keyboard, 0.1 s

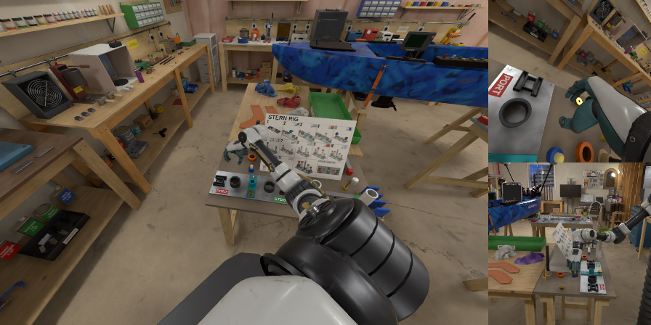R -54 606 576, -5 100 -1, -92 -4 38, 42, tips 15 18 124, 24 76 125, 6 75 126, -10 40 66, -22 39 60. Base. Head -41 47. Camera 1546, 0 73 68, 100 0 0

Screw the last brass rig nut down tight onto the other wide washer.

> a10 f3 w17 k1 e6 x1
